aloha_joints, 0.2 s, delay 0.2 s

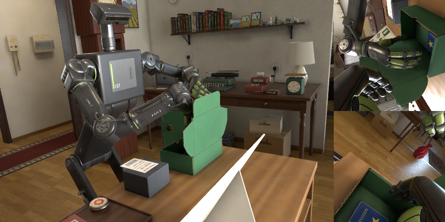R joints 49 14 -42 87 68 -86 -41, 475 9 100, 1 1 -100, 0 100 1, 94, tips 15 -8 124, 21 101 125, 4 101 125, -13 101 121, -27 99 105. L joints 20 69 -27 138 49 -36 -47, 449 186 217, 88 1 -48, -1 100 0, 57, tips 15 -10 124, 21 -83 125, 4 -82 125, -12 -83 122, -27 -85 109. Torso joints 420. Base. Camera 1059 -903 490, -60 76 -25, 79 60 -7
[0.354, 1.206, -0.469, 2.407, 0.862, -0.631, -0.818, 0.59, 0.015, -0.010, 0.124, 0.021, -0.083, 0.125, 0.004, -0.082, 0.125, -0.012, -0.083, 0.122, -0.027, -0.085, 0.109, 0.847, 0.239, -0.739, 1.522, 1.191, -1.506, -0.713, 0.98, 0.015, -0.008, 0.124, 0.021, 0.101, 0.125, 0.004, 0.101, 0.125, -0.013, 0.101, 0.121, -0.027, 0.099, 0.105, 0.420, 0.000, 0.000, 0.000]

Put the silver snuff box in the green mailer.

[0.354, 1.207, -0.469, 2.407, 0.864, -0.630, -0.819, 0.59, 0.015, -0.010, 0.124, 0.021, -0.083, 0.125, 0.004, -0.082, 0.125, -0.012, -0.084, 0.122, -0.027, -0.085, 0.109, 0.794, 0.446, -0.615, 1.683, 1.321, -1.595, -0.710, 0.97, 0.015, -0.008, 0.124, 0.021, 0.101, 0.125, 0.004, 0.101, 0.125, -0.013, 0.101, 0.121, -0.027, 0.101, 0.104, 0.420, 0.000, 0.000, 0.000]
